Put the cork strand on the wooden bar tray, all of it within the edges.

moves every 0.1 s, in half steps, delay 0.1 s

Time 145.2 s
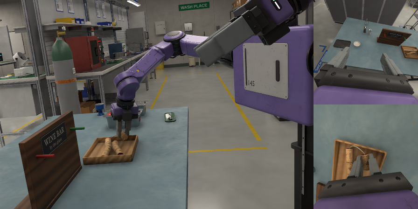C512 R457592538479595523592512536022e519511586 L515509368415552506509503600094e629527348

R504514501
R504516501
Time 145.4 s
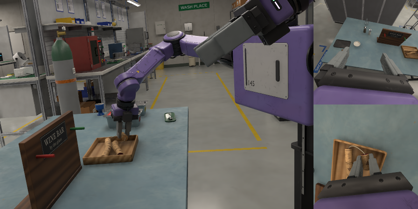C512 R457593538480595523593511536022e518511586 L515509368415552506509503600094e629527348

R504516501
R504516501
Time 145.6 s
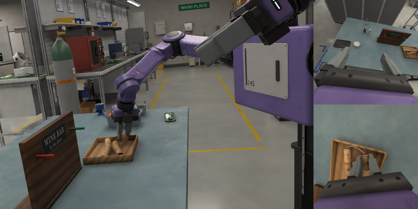C512 R458594538480595523593511536022e518511586 L515509368415552506509503600094e629527348

R506516500
R506516500
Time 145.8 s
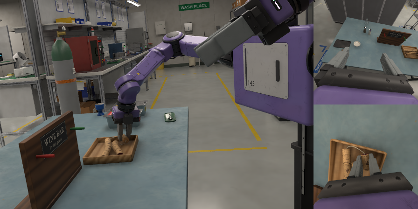C512 R458596538480595523593511536022e518511586 L515509368415552506509503600094e629527348

R503514500
hold
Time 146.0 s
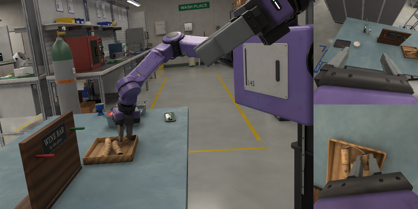C512 R458597538480595523593511536022e518512586 L515509368415552506509503600094e629527348

R501504501
hold
